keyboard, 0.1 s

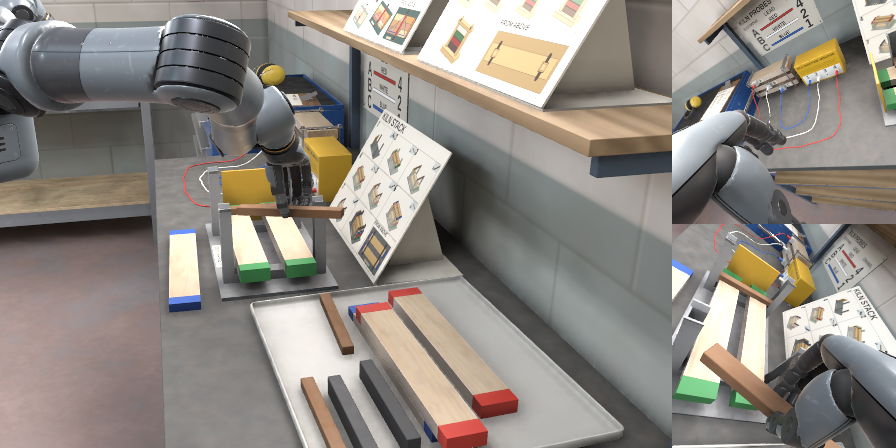R -88 431 1220, 7 100 1, 20 -2 98, 13, tips 17 31 123, 25 61 125, 6 61 124, -14 59 122. L -587 288 1636, 0 100 0, -67 0 -74, 96, tips 17 13 122, 29 -106 123, 6 -107 125, -18 -107 121. Camera 625, 0 36 93, 100 0 0

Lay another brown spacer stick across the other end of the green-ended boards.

R> a5 r4 w12 q4 x13
